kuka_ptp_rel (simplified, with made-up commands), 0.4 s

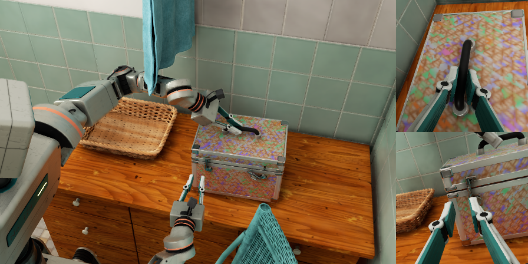R joints 68 -6 -65 71 -80 37 -70, 552 331 173, -4 100 -7, 100 4 0, 25. L joints 71 75 -38 118 -158 101 -5, 648 530 257, 70 25 -67, 2 -94 -33, 14. Torso joints 183. Camera 762 -562 1275, -16 71 -69, 97 23 0

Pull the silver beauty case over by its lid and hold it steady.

R: PTP_REL {A1 -0.13, A2 -1.07, A3 -0.30, A4 -2.03, A5 3.42, A6 -0.28, A7 -4.07}
L: PTP_REL {A1 -1.59, A2 1.30, A3 0.01, A4 2.98, A5 -0.26, A6 -0.29, A7 2.74}
L: GRIP(0.3)
